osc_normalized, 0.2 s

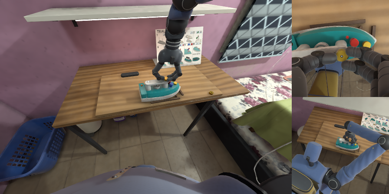R 581 -91 134, 0 1 -100, 9 -100 -1, 12, tips 0 -18 157, 15 19 160, -15 13 157. Base. Head 3 48. Camera 133 0 480, 67 3 -74, 5 -100 0

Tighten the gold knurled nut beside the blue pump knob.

[0.005, 0.002, 0.002, -0.005, 0.007, -0.573, 0.99, 0.000, 0.000, 0.000, 0.000, 0.000, 0.000, 0.000, -0.006, -0.004, 0.000, 0.000, 0.000, 0.000, 0.000]
